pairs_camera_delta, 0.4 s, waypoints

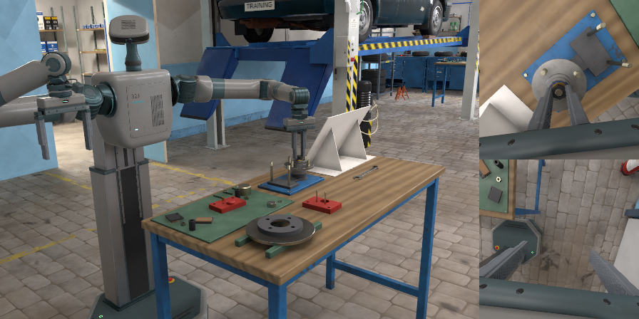R -521 -27 1376, 3 96 27, -67 22 -71, 128. L 258 -18 1968, 3 96 26, -96 10 -26, 26. Base. Camera 621, -3 -96 -27

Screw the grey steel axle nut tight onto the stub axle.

R: position x=+0 y=+0 z=+0 rotation rx=+0.0 ry=+0.0 rz=-0.1 | L: position x=-1 y=+0 z=-1 rotation rx=+2.0 ry=+60.0 rz=+16.1 grip=-9 | base forward=+0 left=+0 turn_left=+0.0
